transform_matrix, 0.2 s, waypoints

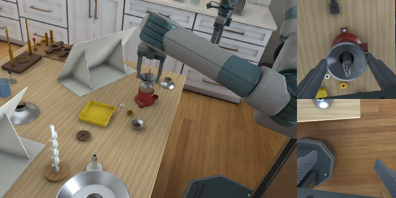R 419 -369 258, 0 0 -100, 0 -100 0, 128. L 624 -23 138, 0 0 -100, -98 -21 0, 87. Base. Camera 218 970 791, 29 -76 -59, -88 -45 14
right matrix: 1.000 0.000 -0.002 0.419 0.000 -1.000 0.002 -0.369 -0.002 -0.002 -1.000 0.258; gripper: 0.128
left matrix: 0.212 -0.977 -0.001 0.624 -0.977 -0.212 0.000 -0.023 -0.001 0.001 -1.000 0.138; gripper: 0.087
base: 0.000 0.000 0.000

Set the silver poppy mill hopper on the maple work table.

right matrix: 1.000 0.000 -0.001 0.419 0.000 -1.000 0.001 -0.369 -0.001 -0.001 -1.000 0.258
left matrix: 0.212 -0.977 -0.003 0.625 -0.977 -0.212 0.003 -0.023 -0.003 0.003 -1.000 0.154; gripper: 0.077
